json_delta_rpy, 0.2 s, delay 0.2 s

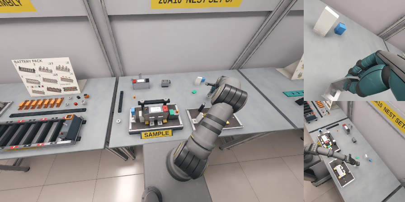R 519 -386 86, 0 0 -100, 76 -66 0, 0, tips 13 32 105, 20 43 103, 4 45 106. Base. Head -6 53. Camera 14 150 691, 60 -6 -80, -10 -100 0

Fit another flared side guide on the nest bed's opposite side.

{"arm": {"position": {"x": -38.1, "y": 2.6, "z": 25.8}, "rotation": {"roll": -0.1, "pitch": -0.2, "yaw": 6.3}}}
